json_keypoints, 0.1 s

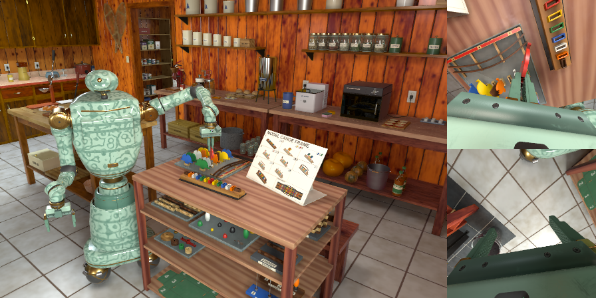R 372 -295 618, 0 0 -100, 0 100 0, 110. L 440 504 962, -2 0 -100, -11 -99 0, 6. Base. Camera 2040 -100 1569, -87 37 -34, 39 92 0
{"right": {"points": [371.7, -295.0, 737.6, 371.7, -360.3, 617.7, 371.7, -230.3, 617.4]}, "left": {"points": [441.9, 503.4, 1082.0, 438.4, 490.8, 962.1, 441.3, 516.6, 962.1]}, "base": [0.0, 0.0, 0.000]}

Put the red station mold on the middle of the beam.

{"right": {"points": [371.8, -295.2, 737.4, 371.7, -360.3, 617.4, 371.8, -230.3, 617.3]}, "left": {"points": [478.4, 491.1, 1075.5, 473.6, 482.1, 955.5, 481.0, 500.6, 955.5]}, "base": [0.0, -0.1, 0.000]}
